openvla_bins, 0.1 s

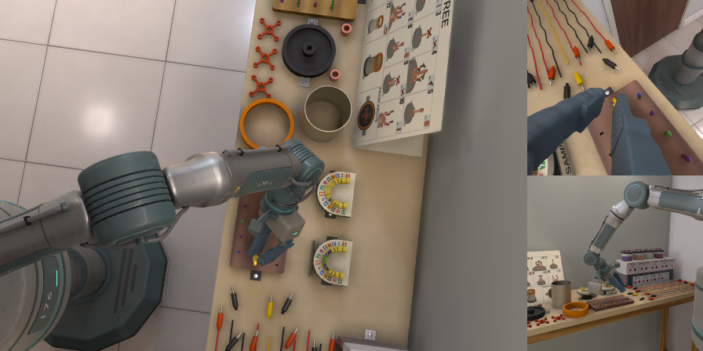R -12 156 1222, -29 70 66, -58 -67 46, 15. Base. Camera 1301, 1 -13 -99

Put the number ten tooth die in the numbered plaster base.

126 130 128 124 119 118 44 128 128 128
